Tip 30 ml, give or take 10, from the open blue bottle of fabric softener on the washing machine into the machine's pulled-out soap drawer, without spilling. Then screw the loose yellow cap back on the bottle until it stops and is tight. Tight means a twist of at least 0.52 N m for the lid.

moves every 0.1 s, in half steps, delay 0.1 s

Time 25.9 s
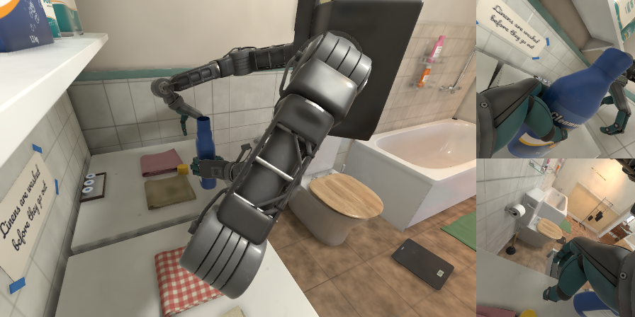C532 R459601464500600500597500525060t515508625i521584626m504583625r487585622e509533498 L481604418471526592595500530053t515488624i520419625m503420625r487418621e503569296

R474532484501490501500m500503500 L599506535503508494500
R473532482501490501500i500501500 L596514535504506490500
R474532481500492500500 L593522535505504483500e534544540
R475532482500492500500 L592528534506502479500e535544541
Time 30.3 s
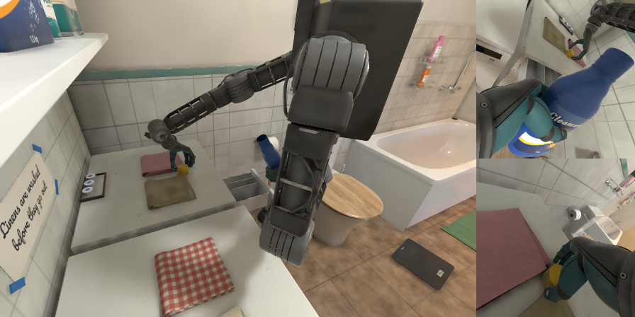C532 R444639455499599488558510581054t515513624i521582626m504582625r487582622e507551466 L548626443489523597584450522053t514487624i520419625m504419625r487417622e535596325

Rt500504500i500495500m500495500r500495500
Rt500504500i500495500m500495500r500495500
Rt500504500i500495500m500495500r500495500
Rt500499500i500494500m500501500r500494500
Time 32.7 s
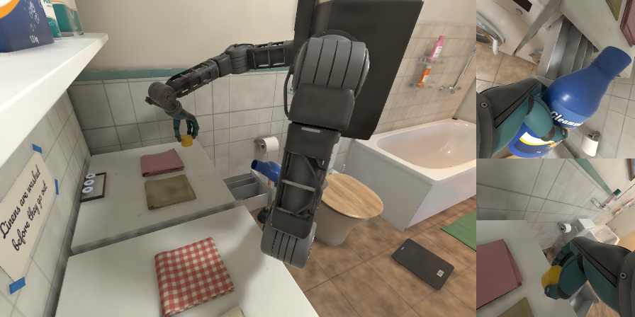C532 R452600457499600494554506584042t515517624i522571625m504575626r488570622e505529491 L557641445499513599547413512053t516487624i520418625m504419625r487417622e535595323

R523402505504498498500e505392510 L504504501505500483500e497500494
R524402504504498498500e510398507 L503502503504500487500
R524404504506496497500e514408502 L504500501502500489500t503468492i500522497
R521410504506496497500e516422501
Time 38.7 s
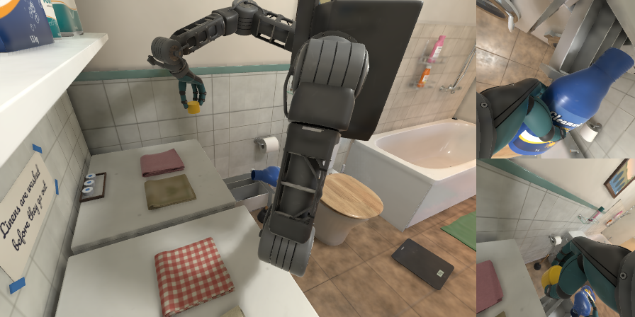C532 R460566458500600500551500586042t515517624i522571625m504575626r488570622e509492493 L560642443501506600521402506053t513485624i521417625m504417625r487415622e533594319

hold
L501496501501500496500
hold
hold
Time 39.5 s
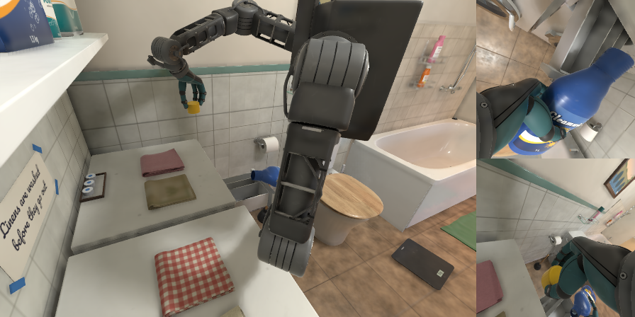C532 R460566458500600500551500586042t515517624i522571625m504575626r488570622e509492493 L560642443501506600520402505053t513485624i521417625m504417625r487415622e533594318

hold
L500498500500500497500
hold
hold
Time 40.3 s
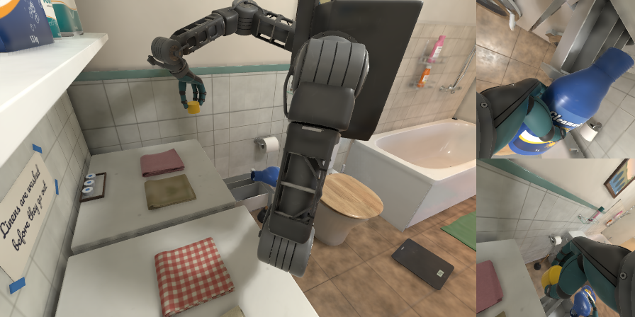C532 R460566458500600500551500586042t515517624i522571625m504575626r488570622e509492493 L560642443501505600519402505053t514485624i521417625m504417625r487415622e533594318

L500496503500500497500
hold
L501496501501500499500
L500498500
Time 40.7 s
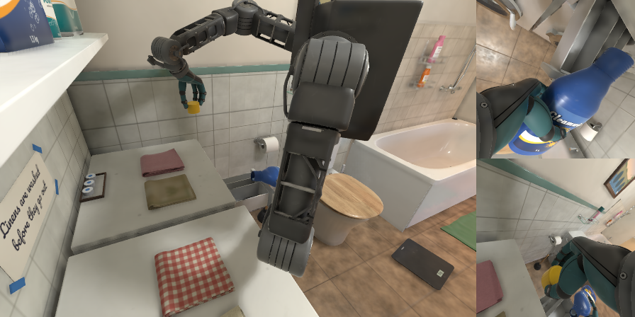C532 R460566458500600500551500586042t515517624i522571625m504575626r488570622e509492493 L560642443501506600518402505053t514485624i521417625m504417625r487415622e532594318

hold
hold
hold
L500496500500500497500
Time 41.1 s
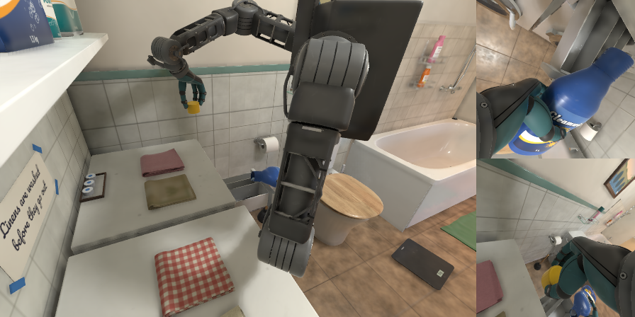C532 R460566458500600500551500586042t515517624i522571625m504575626r488570622e509492493 L560642443501505600518402505053t514485624i521417625m504417625r487415622e533593318

hold
hold
L501496501501500499500
hold
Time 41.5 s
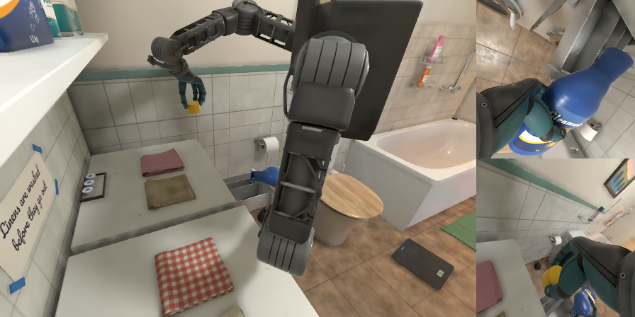C532 R460566458500600500551500586042t515517624i522571625m504575626r488570622e509492493 L560642443501505600517402505053t514485624i521417625m504417625r487415622e532593318

hold
hold
hold
hold
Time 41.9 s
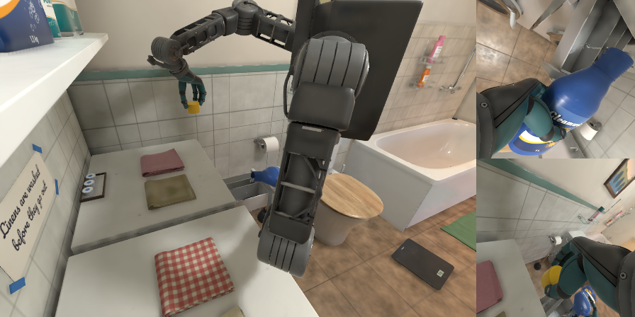C532 R460566458500600500551500586042t515517624i522571625m504575626r488570622e509492493 L560642443501505600517402505053t514485624i521417625m504417625r487415622e532593318

hold
L500496500500500497500
L500496500501500496500
hold
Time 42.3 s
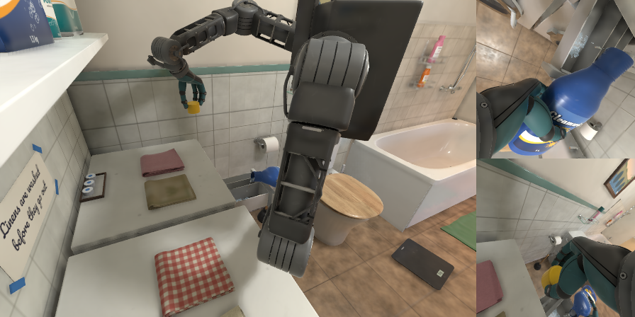C532 R460566458500600500551500586042t515517624i522571625m504575626r488570622e509492493 L560641443501505600516401505053t514485624i521417625m504417625r487415622e532593318

hold
hold
hold
hold
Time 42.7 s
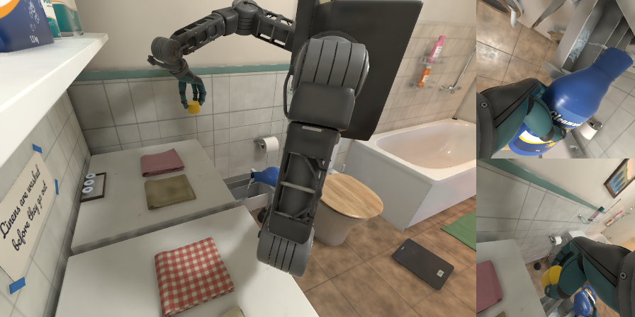C532 R460566458500600500551500586042t515517624i522571625m504575626r488570622e509492493 L560641443501504600515401504053t514485624i521417625m504417625r487415622e532593318

hold
hold
hold
hold
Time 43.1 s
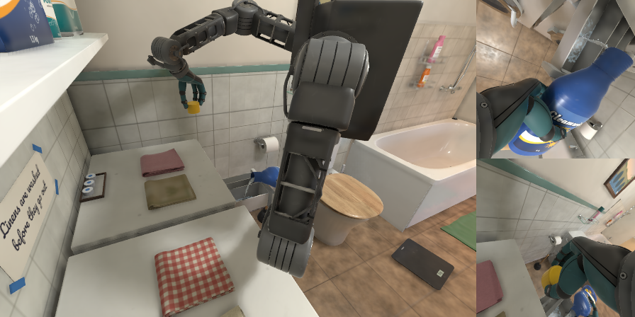C532 R460566458500600500551500586042t515517624i522571625m504575626r488570622e509492493 L560641443501504600515401504053t514485624i521417625m504417625r487415622e532593318

hold
hold
hold
hold
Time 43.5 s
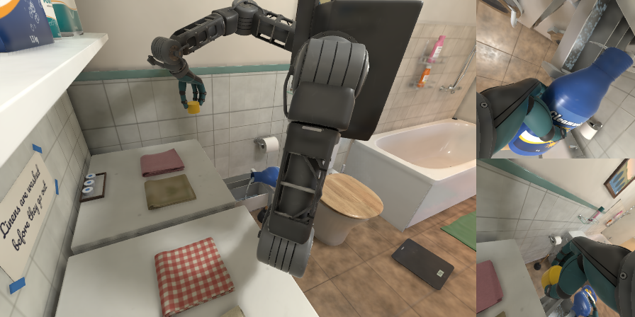C532 R460566458500600500551500586042t515517624i522571625m504575626r488570622e509492493 L560641443501504600515401504053t514485624i521417625m504417625r487415622e532593318

L499496501500500500500
L499498501499500507500
L499500501498500511500
L500502500496500513500
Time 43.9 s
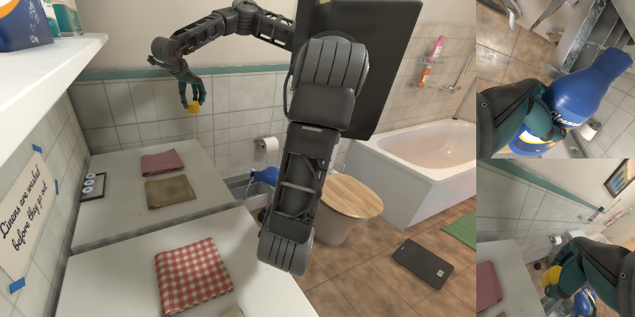C532 R460566458500600500551500586042t515517624i522571625m504575626r488570622e510492493 L560642443501505600519402505053t514485624i521417625m504417625r487415622e532593318

L500500500498500511500
hold
L500498500
hold
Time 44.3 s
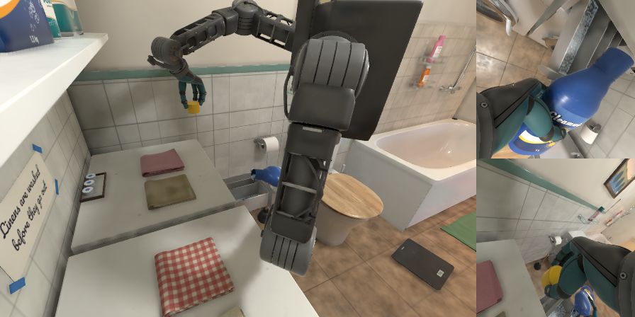C532 R460566458500600500551500586042t515517624i522571625m504575626r488570622e509492493 L560642443501507600526404507053t514485624i521417625m504417625r487415622e534594319

hold
hold
hold
hold
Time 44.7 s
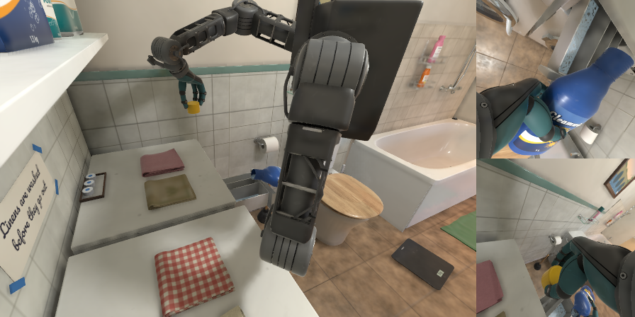C532 R460566458500600500551500586042t515517624i522571625m504575626r488570622e509492493 L560642443501507600525404507053t514485624i521417625m504417625r487415622e534594319

hold
hold
hold
hold
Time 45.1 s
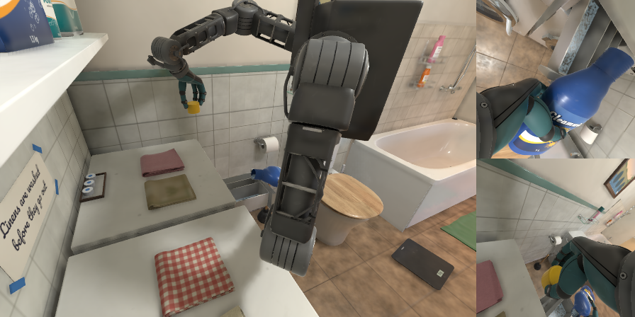C532 R460566458500600500551500586042t515517624i522571625m504575626r488570622e509492493 L560642443501507600525404507053t514485624i521417625m504417625r487415622e534594319

hold
hold
hold
hold
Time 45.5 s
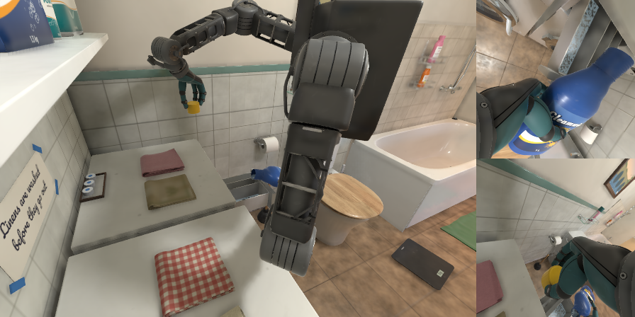C532 R460566458500600500551500586042t515517624i522571625m504575626r488570622e509492493 L560642443501507600525404507053t514485624i521417625m504417625r487415622e534594319

hold
hold
hold
hold
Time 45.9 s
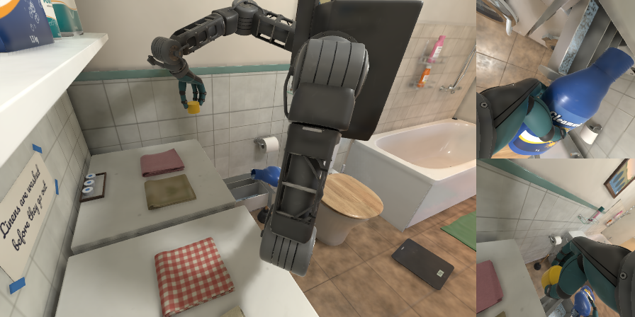C532 R460566458500600500551500586042t515517624i522571625m504575626r488570622e509492493 L560642443501507600525404507053t514485624i521417625m504417625r487415622e534594319

hold
hold
hold
hold
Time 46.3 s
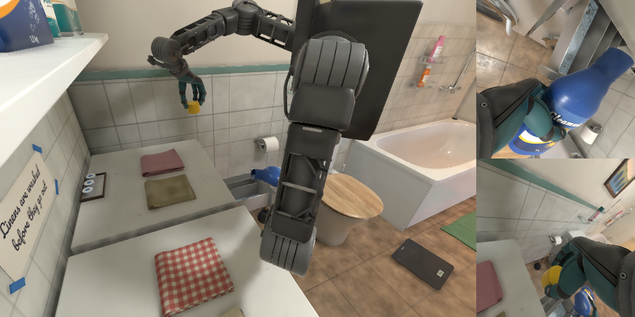C532 R460566458500600500551500586042t515517624i522571625m504575626r488570622e509492493 L560642443501507600525404507053t514485624i521417625m504417625r487415622e534594319

hold
hold
hold
hold
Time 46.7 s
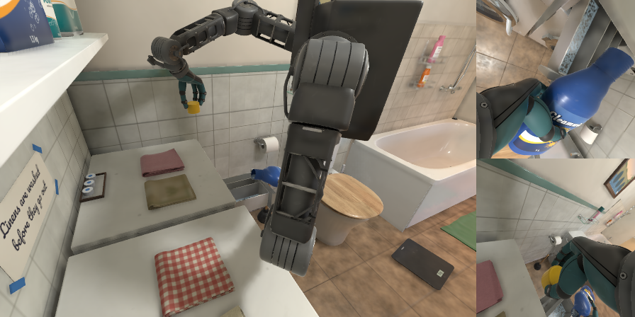C532 R460566458500600500551500586042t515517624i522571625m504575626r488570622e509492493 L560642443501507600525404507053t514485624i521417625m504417625r487415622e534594319

hold
hold
hold
hold
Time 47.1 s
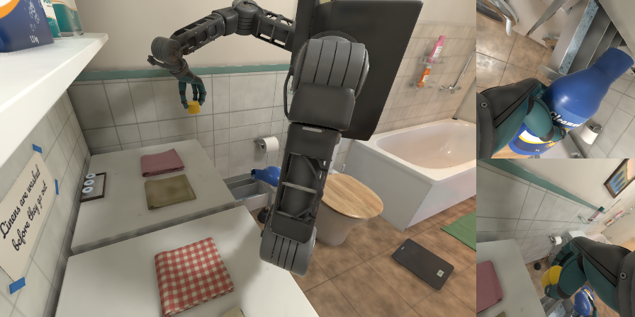C532 R460566458500600500551500586042t515517624i522571625m504575626r488570622e509492493 L560642443501507600525404507053t514485624i521417625m504417625r487415622e534594319

hold
hold
hold
hold
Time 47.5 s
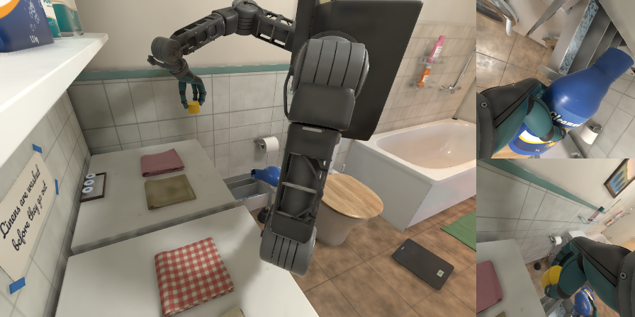C532 R460566458500600500551500586042t515517624i522571625m504575626r488570622e509492493 L560642443501507600525404507053t514485624i521417625m504417625r487415622e534594319

hold
hold
hold
hold
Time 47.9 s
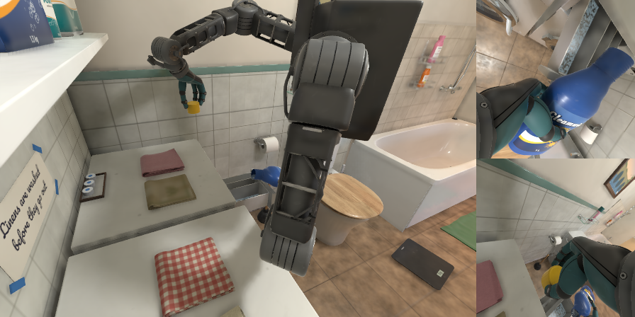C532 R460566458500600500551500586042t515517624i522571625m504575626r488570622e509492493 L560642443501507600525404507053t514485624i521417625m504417625r487415622e534594319

hold
hold
hold
hold
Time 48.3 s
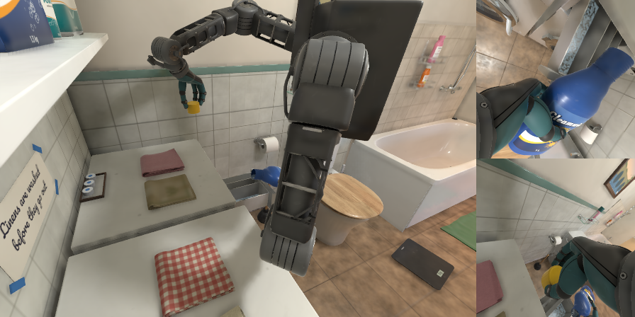C532 R460566458500600500551500586042t515517624i522571625m504575626r488570622e509492493 L560642443501507600525404507053t514485624i521417625m504417625r487415622e534594319

hold
hold
hold
hold
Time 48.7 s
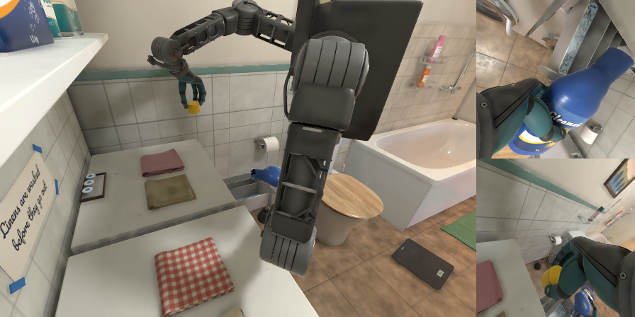C532 R460566458500600500551500586042t515517624i522571625m504575626r488570622e509492493 L560642443501507600525404507053t514485624i521417625m504417625r487415622e534594319

L497494500496500513500
L493488499492500526500
L492484500492500531500e505502513
L490484499493500534500e503502514
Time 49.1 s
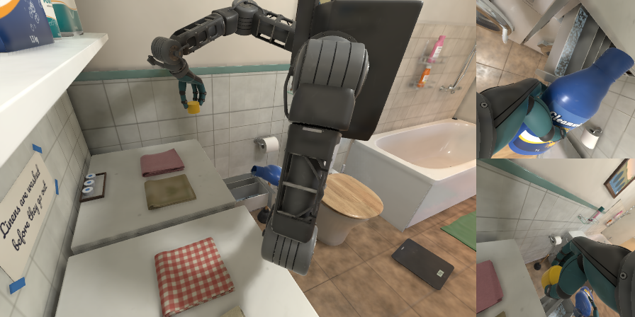C532 R461566458500600500551500586042t515517624i522571625m504575626r488570622e509492493 L558641443499511599540409511053t513485624i521417625m504417625r487415622e535594320

L487480499491500536500
L486476498490500534500
L483466498491500533500
L479462496493500534500
